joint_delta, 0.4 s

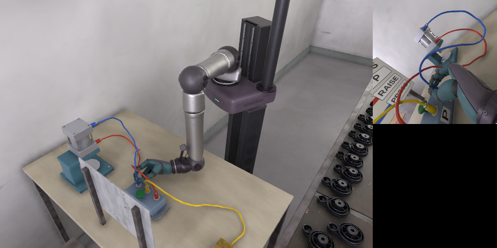R joints -36 81 6 91 50 -87 76, 596 246 77, 91 41 -7, 41 -91 3, 9, tips 18 34 124, 24 57 125, 7 58 125, -10 43 56, -22 42 50. Torso joints 766. Base. Camera 736 955 861, -35 -72 -60, -90 45 -1

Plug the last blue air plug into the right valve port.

R494518497484506503475491t500528488i496486494m498486493r500500500l501499500 B500500500
